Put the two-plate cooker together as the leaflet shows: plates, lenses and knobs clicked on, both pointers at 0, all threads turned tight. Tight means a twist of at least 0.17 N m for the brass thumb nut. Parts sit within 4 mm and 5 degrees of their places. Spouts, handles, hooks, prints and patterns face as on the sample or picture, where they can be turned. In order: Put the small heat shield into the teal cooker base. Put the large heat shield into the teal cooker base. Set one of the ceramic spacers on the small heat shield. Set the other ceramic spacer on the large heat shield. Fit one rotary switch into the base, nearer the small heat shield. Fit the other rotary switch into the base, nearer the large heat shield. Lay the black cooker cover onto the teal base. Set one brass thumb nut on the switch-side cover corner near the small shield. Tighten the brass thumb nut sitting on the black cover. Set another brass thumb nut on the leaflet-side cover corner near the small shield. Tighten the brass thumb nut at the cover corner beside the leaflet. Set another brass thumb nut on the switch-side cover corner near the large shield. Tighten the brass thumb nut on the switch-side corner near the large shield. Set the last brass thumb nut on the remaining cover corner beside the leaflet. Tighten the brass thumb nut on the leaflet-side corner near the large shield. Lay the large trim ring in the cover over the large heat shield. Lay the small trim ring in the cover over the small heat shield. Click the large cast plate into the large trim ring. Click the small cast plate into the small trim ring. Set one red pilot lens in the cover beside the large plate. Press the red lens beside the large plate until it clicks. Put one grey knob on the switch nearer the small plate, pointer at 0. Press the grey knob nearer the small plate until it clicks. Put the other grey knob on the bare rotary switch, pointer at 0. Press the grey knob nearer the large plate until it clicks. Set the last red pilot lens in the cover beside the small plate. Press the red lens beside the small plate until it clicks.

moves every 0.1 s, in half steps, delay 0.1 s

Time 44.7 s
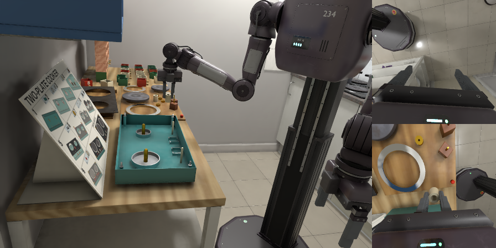C524 R488602546501600501599499515024e571577526 L592605362500600500495500400110e646575431

R476498384
R469496388
R461498389
R457500390
R456500396
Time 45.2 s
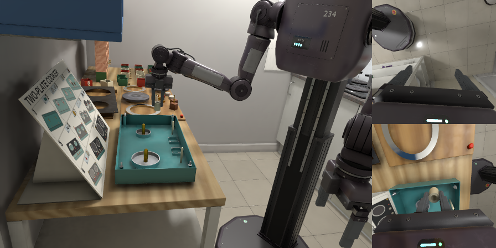C524 R479602515500600501599500515024e565575523 L592605362500600500495500400110e646575431

R460502408
R474514436
R487524466
R497516486
hold
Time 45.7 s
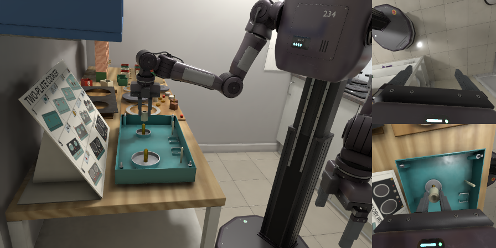C524 R470606494500600501599500515024e555572519 L592605362500600500495500400110e646575431

R500498502
hold
R502500500
R504508497
R503518495
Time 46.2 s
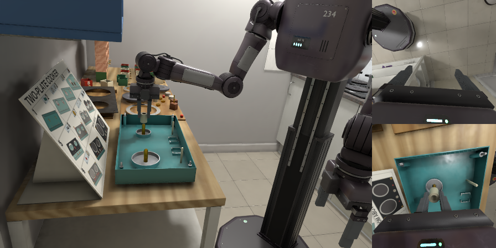C524 R470607493500600500599500515024e555572519 L592605362500600500495500400110e646575431

R504524497
R502528502
R502536502
R502542502
R502536502
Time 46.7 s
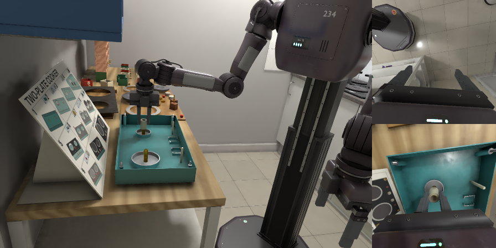C524 R470615493500600500599500515024e556572519 L592605362500600500495500400110e646575431

R502524502
R502512500
hold
hold
hold
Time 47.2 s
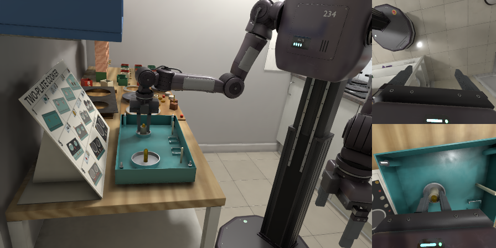C524 R470621493500600500599500515024e556572520 L592605362500600500495500400110e646575431

R502500502500500500513
hold
R502498502
hold
hold
R502498500
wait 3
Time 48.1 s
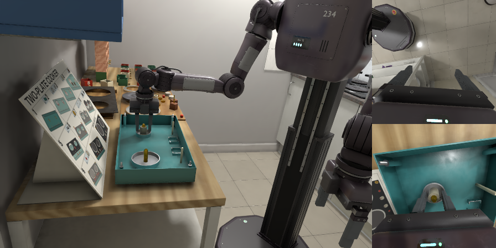C524 R470621493500600500599500515037e556573520 L592605362500600500495500400110e646575431

R502468502
R501440506500500500505
R501434528500506500500
R503444558500514500500
R503466593500520500500
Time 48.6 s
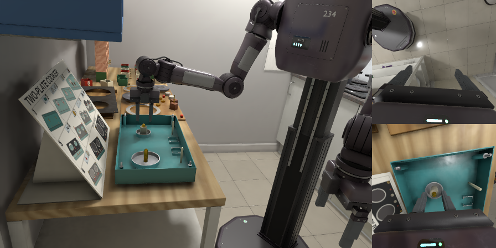C524 R470608499500600500599500510042e556572520 L592606362500600500495500400110e646575431

R502488620500526500500
R502498632500530500500
R502500632500530500500
R502500630500528500500e495500540
R502498630502530500500e491498540
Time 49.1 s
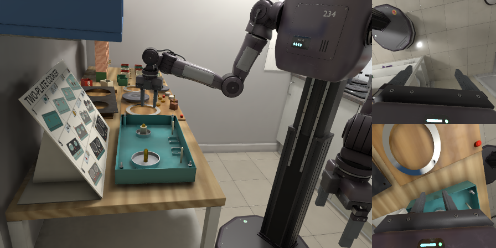C524 R470607530500600499599500486042e558574526 L592605362500600500495500400110e646575431

R504498631502530500500e487494537
R502498630500530500500
R502498630500530500500
R502498630502530500500
R502496630502528502500
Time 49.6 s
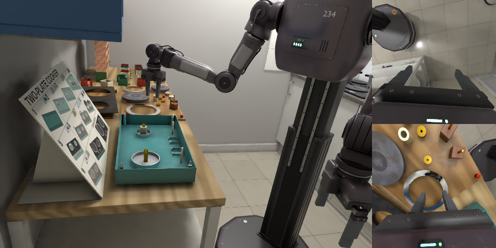C524 R470607567500600499591499458042e554572536 L592605362500600500495500400110e646575431

R504498629502528502500
R503500626502530500500
R503506615502528500500
R503520581502518500500
R504532542500508500500
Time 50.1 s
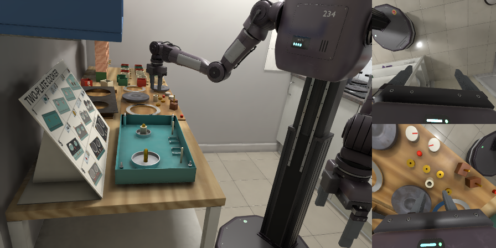C524 R470610602501600500576499435042e546564552 L592605363500600500495500400110e646575431

R503522514
R502506500502500502500
hold
R504498499
R504502499
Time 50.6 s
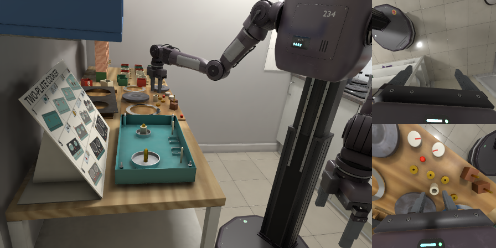C524 R470613603500600500576500435042e546564553 L592605362500600500495500400110e646575431

R504518499
R504536499
R504542499
R504536497
R504520499
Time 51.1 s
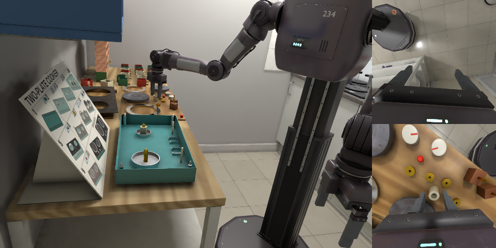C524 R471621603500600500576500435042e546564553 L592605362500600500495500400110e646575431

R502504500
hold
R502496500500500500470
hold
hold
hold
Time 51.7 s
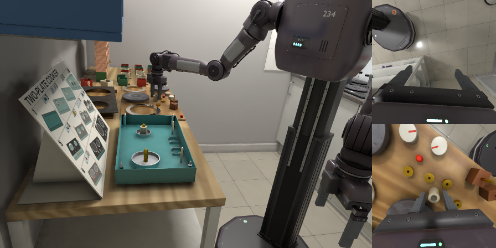C524 R471622603500600500576500435041e546564553 L592605362500600500495500400110e646575431

hold
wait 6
R504498497
hold
hold
hold
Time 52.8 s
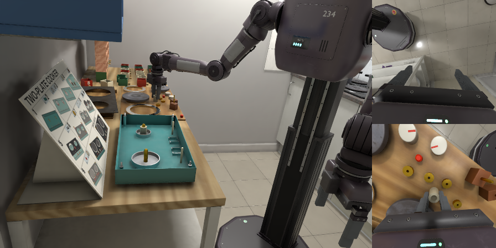C524 R471622603500600500576500435024e546564552 L592605362500600500495500400110e646575431

R502472500
R504444499
R504420497
R505412485
R505432442500492500500
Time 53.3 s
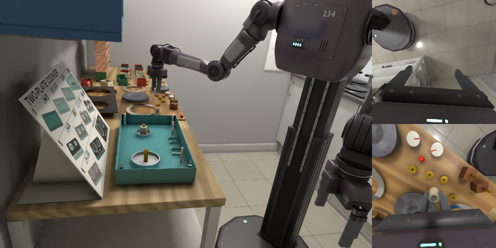C524 R471610602500600500576500435024e546564552 L592605362500600500495500400110e646575431

R507462399500484500500
R509484376500480500500
R510494370498478500500
R510500368498478498500
R508500370498480498500e529518462
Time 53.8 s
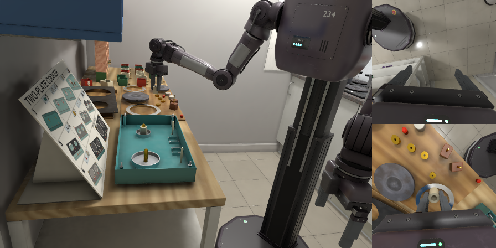C524 R472602573500600501585500448024e553570541 L592605362500600500495500400110e646575431

R510500370498480500500
R510500370498480500500
R510500370500480500500
R510500370500480500500
R510498372498480500500
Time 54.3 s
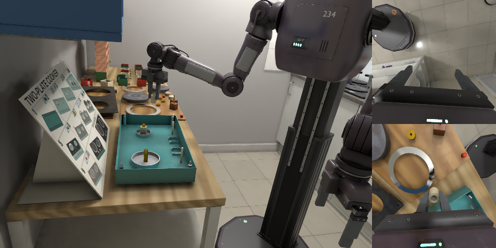C524 R474602537500600501594500465024e560574532 L592605362500600500495500400110e646575431

R509498372498480500500
R510498370498480500500
R510498372500480500500
R510498372500478500500
R509498372498478500500
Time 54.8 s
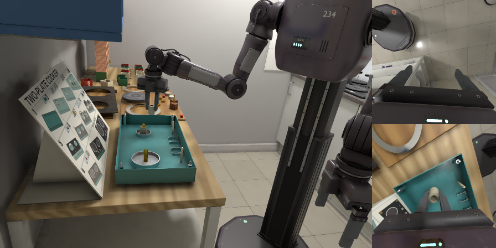C524 R476602501500600501599500484024e560574524 L592605362500600500495500400110e646575431

R509498372498480500500
R509498372498480500500
R509498374498480500500
R509498374498480500500
R509500376500480500500
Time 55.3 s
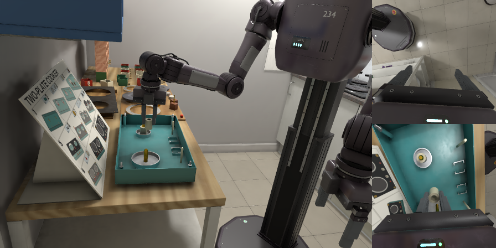C524 R478602466500600500600500504024e554571513 L592605362500600500495500400110e646575431

R509504386500482500500
R506516422498488500500
R504524457498494500500
R503518483
hold
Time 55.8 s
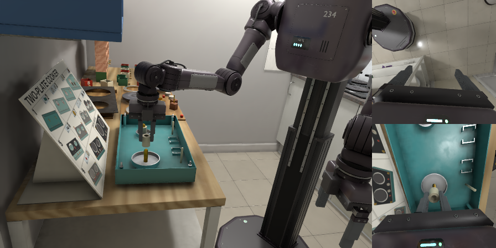C524 R479606443500600501599500516024e548564501 L592606362500600500495500400110e646575431

hold
hold
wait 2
R501498504
hold
R501498504
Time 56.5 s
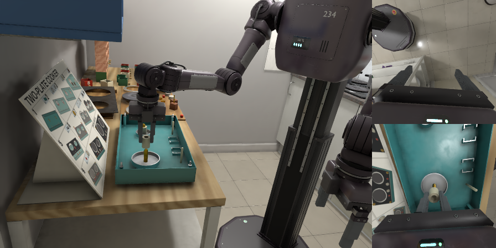C524 R479607443500600500599500515024e548564501 L592606362500600500495500400110e646575431

hold
hold
R504508499
R506518497
R506526499498498500500
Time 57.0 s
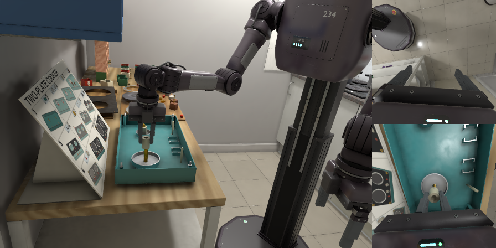C524 R479608443500600500599500515024e548564501 L592605362500600500495500400110e646575431

R502528502
R500536502
R502542502
R502536502
R502524502
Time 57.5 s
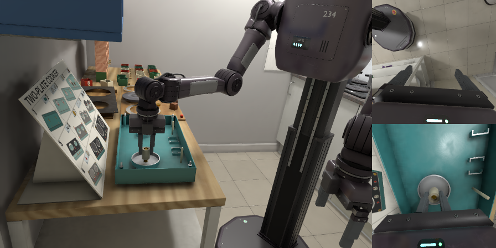C524 R479619443500600500599500516024e549565501 L592605362500600500495500400110e646575431

R500510502
hold
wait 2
R502500502500500500513
hold
R502498502
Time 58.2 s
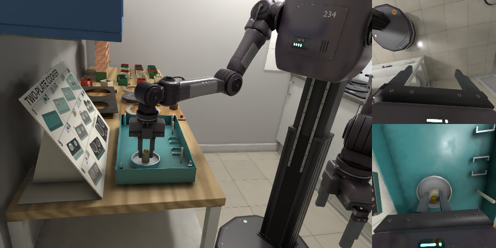C524 R479621443500600500599500516024e549565501 L592605362500600500495500400110e646575431

hold
hold
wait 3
R502470502
R501442508500502500513
R504434530500504500500
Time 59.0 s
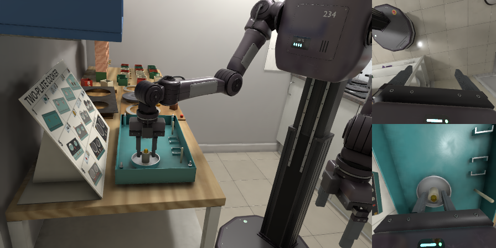C524 R479619443500600500599500516037e549565501 L592605362500600500495500400110e646575431

R509442559500508500500
R513466593500514500500
R516490619500520500500
R519500631502522500500
R517500633502520500500e540524564
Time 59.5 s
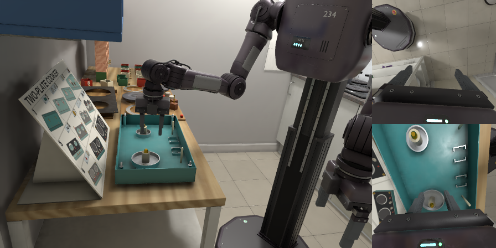C524 R482607465499600499600501503050e559573514 L592605362500600500495500400110e646575431

R517500633500520500500
R517500633500522498500
R515502632502522498500
R508502631502520500500
R500500632502520500500
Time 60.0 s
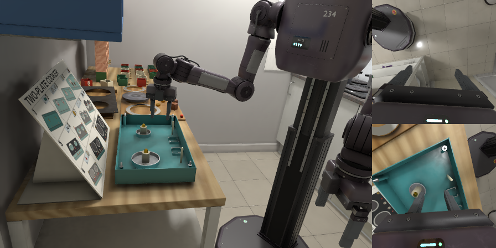C524 R486607501500600499599500484050e571577526 L592605362500600500495500400110e646575431

R497498633502522500500
R498500633500522500500
R504500631500520500500
R512500630502520500500
R518500629502520500500
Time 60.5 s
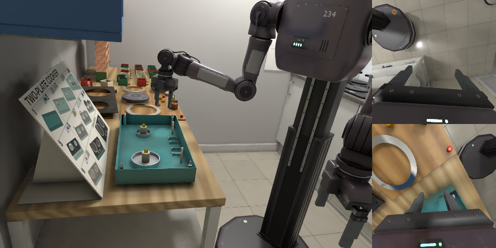C524 R486607534500600499594500466050e573577529 L592605362500600500495500400110e646575431

R525500623502518500500
R530498614502516502500
R531500602500516502500
R531500588500516500500
R525500571502514500500
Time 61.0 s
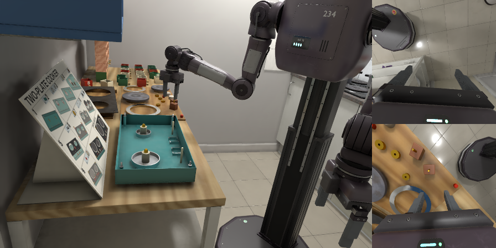C524 R493607567500600499587500451050e573577533 L592605362500600500495500400110e646575431

R520500553502510500500
R513500528
hold
hold
R502498500
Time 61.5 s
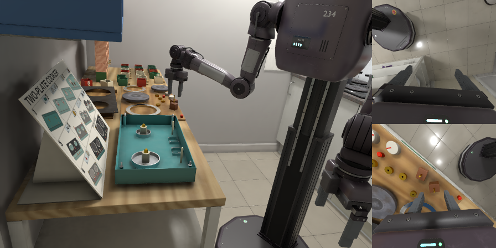C524 R497608579500600500583500444050e572577535 L592605362500600500495500400110e646575431

R502502500
R502516500500498500500
R504532497500496500500
R504542497
R502544498
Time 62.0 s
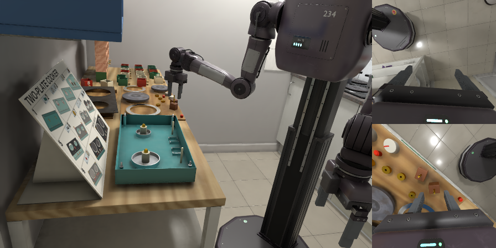C524 R497612578500600500584500446050e573577534 L592605362500600500495500400110e646575431

R502542500
R502534500
R502518500
hold
hold
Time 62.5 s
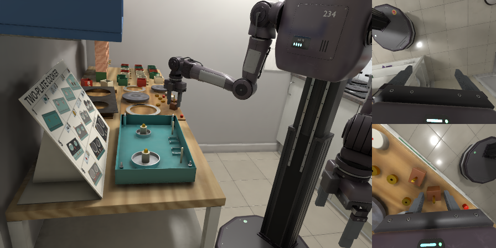C524 R497622578500600500584500446050e575577533 L592605362500600500495500400110e646575431

R504498501500500500470
hold
R502498500
hold
hold
hold
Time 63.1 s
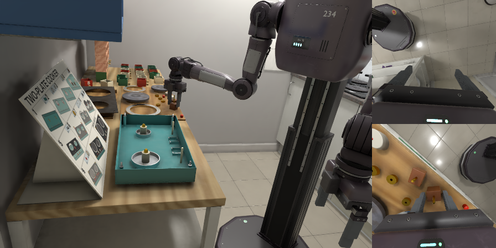C524 R497622578500600500584500446036e575577533 L592605362500600500495500400110e646575431

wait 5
R504498499
hold
hold
R502472500
R502444500
R501424496
